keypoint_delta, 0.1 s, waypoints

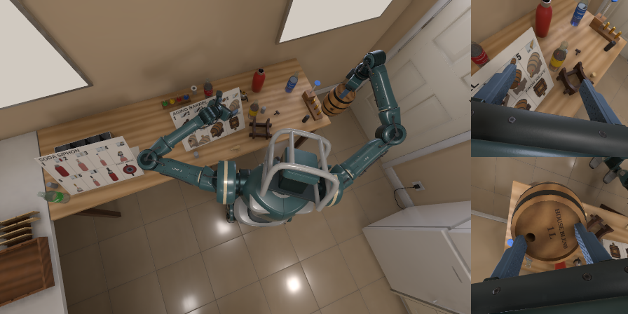R 596 895 619, 1 100 -1, -63 0 -78, 69. L 34 1000 575, 45 65 62, 81 0 -59, 91. Base. Camera 1380, 7 95 29, 100 -7 0

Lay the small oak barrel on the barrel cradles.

R499498500503500504498499496 L499500499500499501500499501 B502487481
